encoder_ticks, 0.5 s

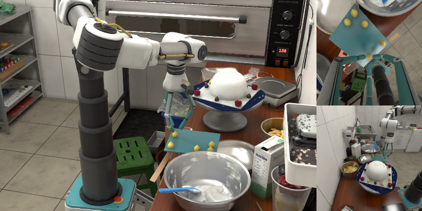R joints 81 66 -101 121 -104 76 48, 363 -244 911, 0 0 -100, -99 -14 0, 25, tips 0 -19 199, 16 9 199, -17 10 199. Torso joints 445. Base. Camera 475 -1476 1628, -12 88 -46, 99 13 -1
2971,2804,901,3425,867,2912,2600,25,0,-19,199,16,9,199,-17,10,199,445,0,0,2048

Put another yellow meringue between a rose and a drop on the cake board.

2932,2789,889,3400,832,2877,2602,29,0,-21,199,18,10,199,-18,11,199,453,0,0,2048
